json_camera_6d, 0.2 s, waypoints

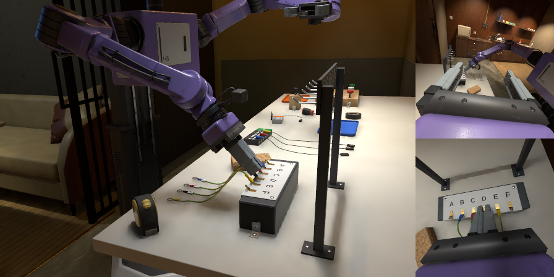R 98 60 713, 64 77 -2, -39 30 -87, 4. L 297 -400 1054, -65 31 -69, -75 -18 63, 94. Camera 354, -4 -96 -29
{"right": {"position": [0.098, 0.060, 0.713], "rotation": [0.658, -0.566, -0.496, -0.393, 0.304, -0.868], "gripper": 0.004}, "left": {"position": [0.297, -0.400, 1.054], "rotation": [-0.068, -0.933, -0.352, -0.755, -0.183, 0.630], "gripper": 0.094}}

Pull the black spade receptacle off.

{"right": {"position": [0.092, 0.052, 0.716], "rotation": [0.651, -0.567, -0.504, -0.461, 0.232, -0.857], "gripper": 0.000}, "left": {"position": [0.293, -0.402, 1.054], "rotation": [-0.072, -0.934, -0.350, -0.753, -0.179, 0.633], "gripper": 0.094}}
